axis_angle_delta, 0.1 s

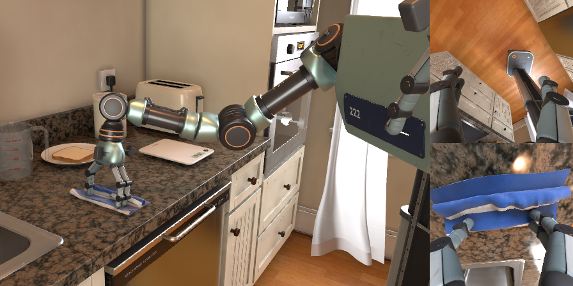R 620 -368 928, 13 15 -98, -66 75 3, 97, tips 0 -58 145, 12 56 147, -12 56 147. L 313 327 1293, 0 0 -100, 0 -100 0, 126, tips 0 75 145, 12 -74 147, -12 -74 147. Camera 638 617 1404, -28 -91 -32, -96 28 5

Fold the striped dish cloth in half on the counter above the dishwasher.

right position: 0.0 0.0 -0.1; rotation: 0.64 0.77 0.05 0.2; gripper: 9.7; index: 0.0 0.0 0.0; middle: 0.0 0.0 0.0
left position: 0.0 0.0 0.0
